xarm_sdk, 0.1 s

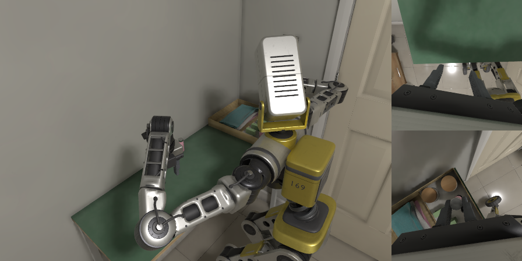R 234 -508 126, -15 -33 -93, -92 39 0, 25. L 307 288 243, 8 -3 -100, -33 -94 0, 61. Base. Camera -216 758 886, 52 -64 -56, -80 -60 -6
right.set_servo_cartesian([234.3, -508.4, 125.8, 179.7, -21.2, -113.1])
right.set_gripper_position(193)
left.set_servo_cartesian([307.1, 287.5, 243.2, -179.9, -4.8, -19.5])
left.set_gripper_position(474)
base.move(0.0, 0.0, 0.0)

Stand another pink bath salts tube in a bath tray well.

right.set_servo_cartesian([233.4, -509.4, 114.7, 179.7, -21.2, -113.0])
right.set_gripper_position(148)
left.set_servo_cartesian([307.3, 287.5, 243.2, -179.9, -4.8, -19.5])
